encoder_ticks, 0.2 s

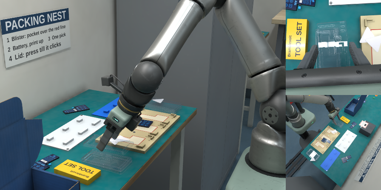R joints -154 -35 -102 127 -81 52 99, 452 237 61, 50 3 -87, 5 -100 0, 66. Torso joints 387. Camera -36 1035 527, 41 -85 -34, -90 -44 1
298,1654,889,3497,1121,2644,3178,66,387

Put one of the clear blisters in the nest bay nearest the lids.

444,1686,968,3535,1152,2609,3114,63,388
